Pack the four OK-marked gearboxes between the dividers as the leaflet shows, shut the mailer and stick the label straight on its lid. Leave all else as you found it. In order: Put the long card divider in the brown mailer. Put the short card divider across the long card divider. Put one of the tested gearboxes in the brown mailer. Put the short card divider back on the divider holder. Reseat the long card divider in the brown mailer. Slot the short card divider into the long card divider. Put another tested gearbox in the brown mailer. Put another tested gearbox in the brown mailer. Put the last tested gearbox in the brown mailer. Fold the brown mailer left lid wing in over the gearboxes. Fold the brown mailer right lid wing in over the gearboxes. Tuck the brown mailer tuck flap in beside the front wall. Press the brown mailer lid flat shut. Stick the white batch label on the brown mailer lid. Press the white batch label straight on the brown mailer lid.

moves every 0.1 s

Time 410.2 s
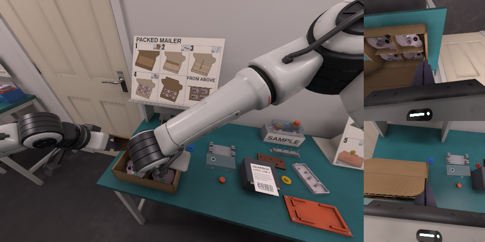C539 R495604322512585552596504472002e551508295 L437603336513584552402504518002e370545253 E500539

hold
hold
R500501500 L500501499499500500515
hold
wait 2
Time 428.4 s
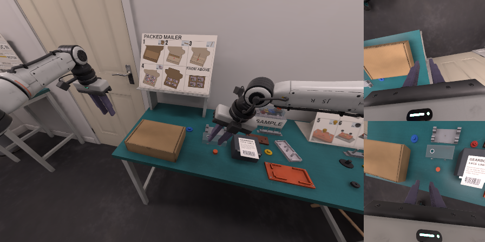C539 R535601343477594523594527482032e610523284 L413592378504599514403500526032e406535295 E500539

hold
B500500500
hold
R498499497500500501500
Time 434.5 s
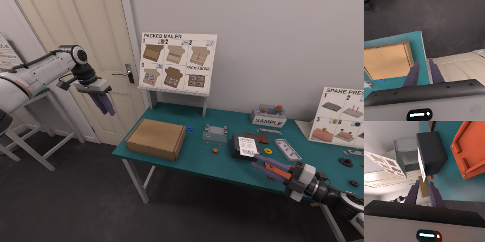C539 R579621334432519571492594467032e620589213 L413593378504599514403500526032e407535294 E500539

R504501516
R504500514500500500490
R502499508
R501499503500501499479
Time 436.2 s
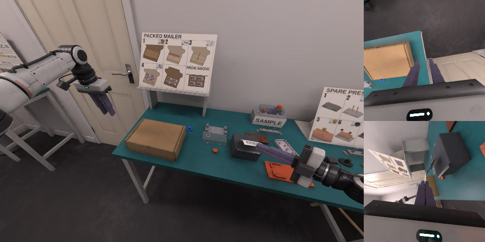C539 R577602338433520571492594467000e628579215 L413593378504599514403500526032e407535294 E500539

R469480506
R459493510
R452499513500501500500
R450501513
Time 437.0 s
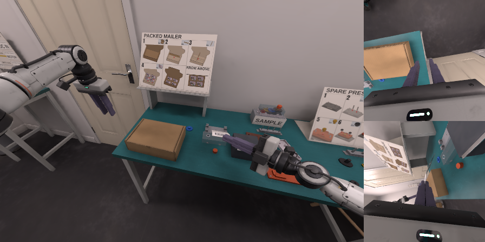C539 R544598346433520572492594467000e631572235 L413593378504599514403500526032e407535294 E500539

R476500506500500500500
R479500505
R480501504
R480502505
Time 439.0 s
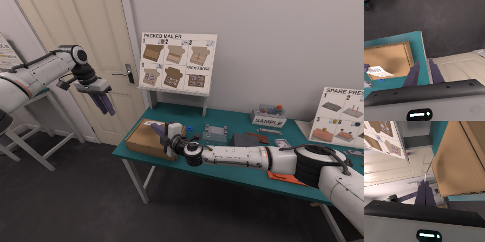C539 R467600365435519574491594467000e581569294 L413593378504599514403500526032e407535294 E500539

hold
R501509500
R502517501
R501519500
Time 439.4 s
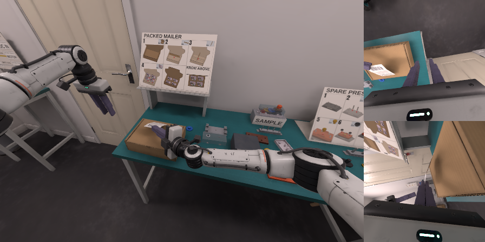C539 R468604365435520573491594467000e581571293 L413593378504599514403500526032e407535294 E500539

R501517500500501500500
R500516498
R499515497
R499514496
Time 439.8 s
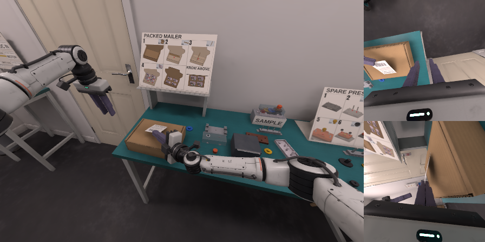C539 R468611364436520574491594467000e579576290 L413593378504599514403500526032e407535294 E500539

R499513496
R499512496
R499510497500500500514
R500506498
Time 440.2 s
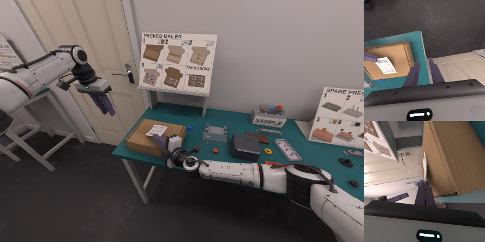C539 R467616362436520574491594467000e578581288 L413593378504599514403500526032e407535294 E500539

hold
R500500500
hold
hold
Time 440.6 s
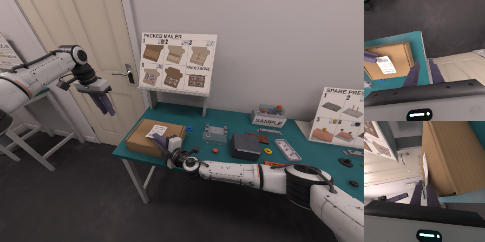C539 R467616362436520574491594467014e578581288 L413593378504599514403500526032e407535294 E500539

L502500500
L511503501
R500499499 L523506502501500500500
R498497493 L540510504503500499500
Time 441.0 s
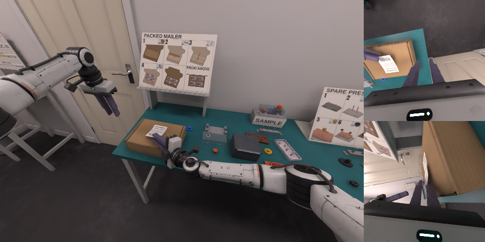C539 R467616362436520574491594467014e578581288 L421595379504599515403500526032e407536295 E500539

R496494485500500500503e502496502 L553512505505500499500
R494490478e503494503 L561514506507500498500
R493484473500500500513 L564515507509500497500
R495479468 L564516507509500497500e512509505
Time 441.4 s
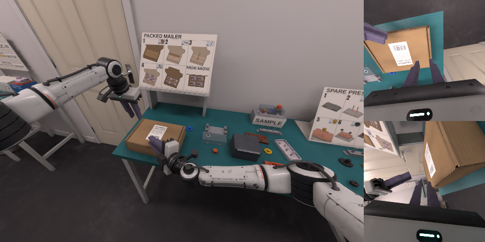C539 R465610351435520574491594467026e580579289 L447601382507596526403500526032e410541296 E500539

R500474466500500500527 L563516506508501497500
R517475469 L554519505506501498500
R533479474500500500515e535487492 L541522504
R542483478e543485487 L525522502501500499500
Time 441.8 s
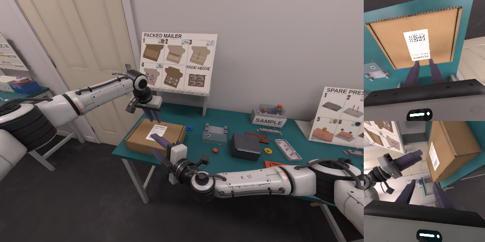C539 R474600338436520574491594467058e589575288 L468609384509594532404500527032e420545299 E500539

R543484481501500500506e543486484 L512518501
R534488486 L503511500
R523491491
R511496496
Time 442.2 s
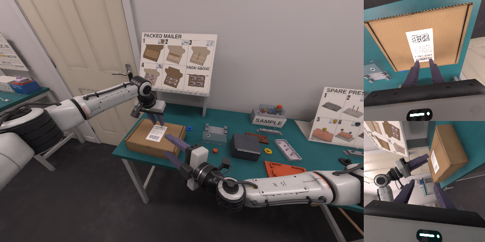C539 R487596333436520574491594467064e604570282 L470613384509594533404500526032e422547300 E500539

R503499499
hold
hold
L500509500
L500518500
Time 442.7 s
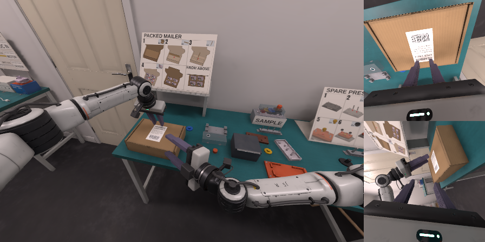C539 R487595333436519574491594467064e605570281 L470615384509594533404500527032e422548300 E500539

L500521500
L500517501
L500510500
L500504499
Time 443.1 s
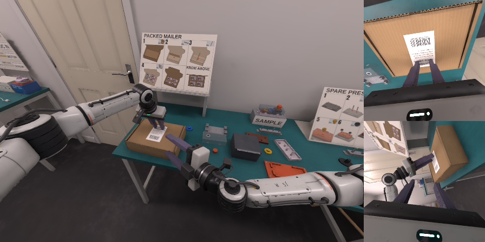C539 R487595333436519574491594467064e605570282 L470621384509594533404500527032e423551300 E500539

L499500497
L498495494
L497492489
L496493486
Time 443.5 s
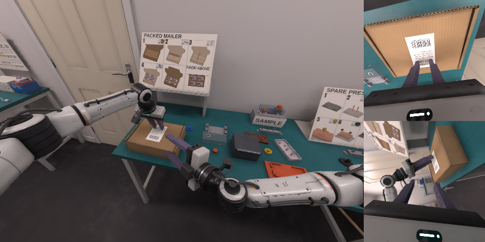C539 R487596333436520574491594467064e605570281 L470619381509594533404500527032e419550298 E500539

L496499485
L496504486
L497509489
L498511493
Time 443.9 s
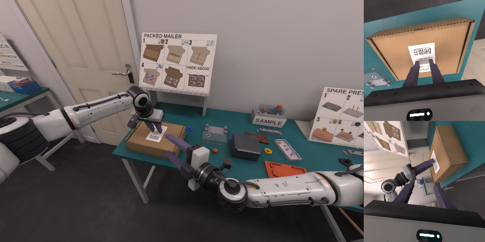C539 R487596333436520574491594467064e605570281 L468620376509594533404500526032e413551296 E500539

L499508497
L500505498
L499500496
L498494493
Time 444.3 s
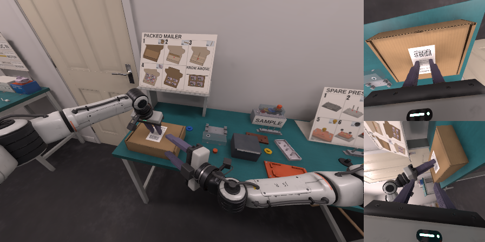C539 R487596333436520574491594467064e605570281 L468621374509594533404500527032e412552296 E500539

L497492489
L496493486e487494495
L496499485e486495494
L496504486
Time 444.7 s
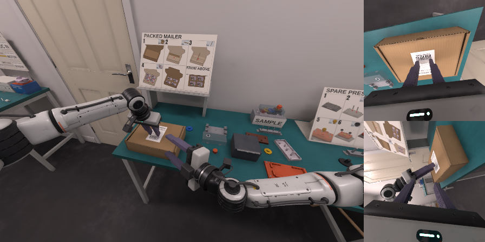C539 R487596333436520574491594467064e605570281 L466619369509594533404500527032e407550294 E500539

L497510489
L498512494
L499508497
L499504498
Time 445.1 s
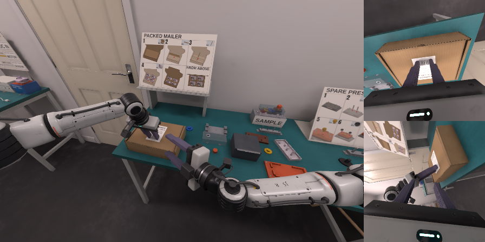C539 R487595333436519574491594467064e605570281 L465621366509594534404500527032e405551292 E500539

L499496498
L499484498499500500507
L497466500
L492457498500500500517
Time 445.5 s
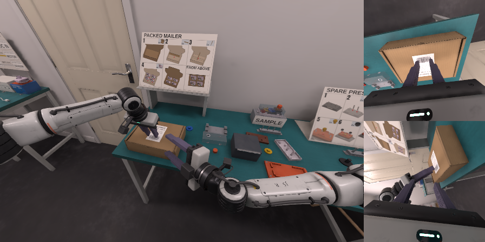C539 R487595333436520574491594467064e605570281 L465614365509594533404500527032e403548292 E500539

L478459495
L466465493500500500529
R500500500 L456471491e470486479
L451477489499500500511e469487476
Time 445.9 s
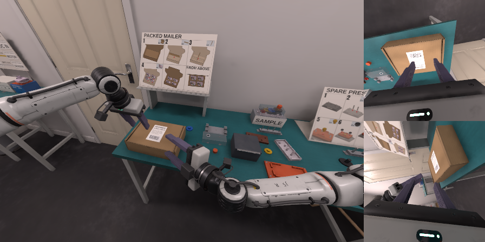C539 R488596333436520574491594467064e605570281 L451598362509594533404500526061e393542285 E500539

L451480488
L454482489499500500505
L464484492
L476491494
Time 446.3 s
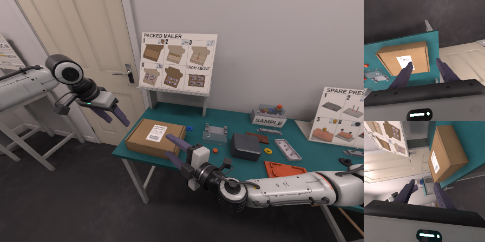C539 R488595333436519574491594467064e605570281 L432590358510594533404501527077e382538275 E500539

L489496498500500501500
L497499500
hold
hold
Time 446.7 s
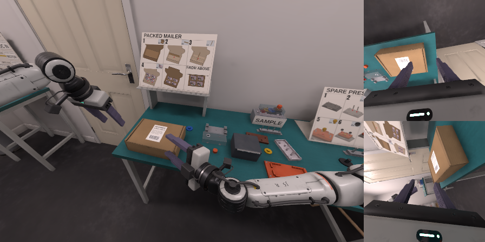C539 R488595333436520574491594467064e605570281 L429589357509594533404500527077e381538273 E500539

hold
hold
hold
hold
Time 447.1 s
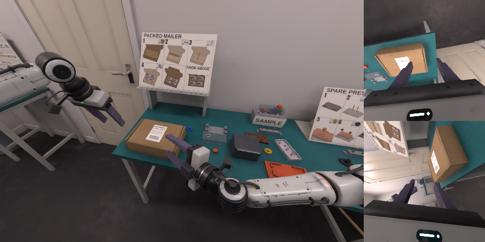C539 R488595333436520574491594467064e605570281 L429589357509594533404500527077e381538274 E500539

hold
hold
hold
hold
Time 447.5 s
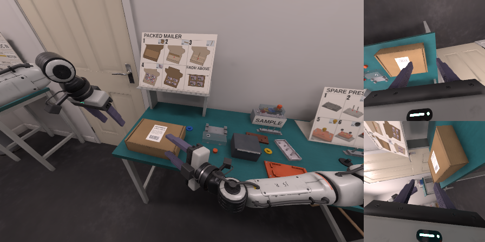C539 R488595333436520574491594467064e605570281 L429589357509594533404500527077e381538274 E500539

done
